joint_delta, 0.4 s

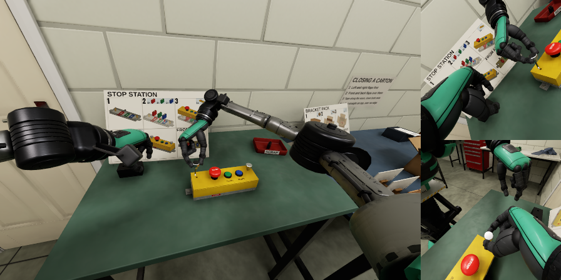R joints 94 35 -81 66 134 -100 -45, 477 -125 1002, -55 -1 -83, -6 100 3, 7, tips 15 31 124, 15 62 125, 7 45 63, -10 42 56, -22 42 51. L joints 109 48 -92 124 58 -57 54, 494 18 1029, 24 -11 -97, -80 54 -26, 16, tips 15 -25 124, 15 -69 125, 6 -44 74, -10 -40 66, -21 -39 60. Torso joints 226. Base. Camera 152 -33 1298, 78 -33 -53, -36 -93 5

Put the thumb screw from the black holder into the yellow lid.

R513495487509463501516493t503519493i503481493m500500500r500500500l500500500 L500499500500500500500501t500500500i499500500m500500499r500500500l501500500
